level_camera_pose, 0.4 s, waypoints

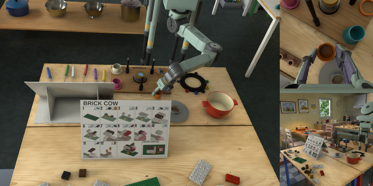R 206 1052 1057, -20 93 30, 84 0 55, 54. Base. Camera 1139, 7 71 70, 100 -9 0
R552763514480593530584500555054 B500500500

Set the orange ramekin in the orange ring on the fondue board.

R558754551480593531584500555045
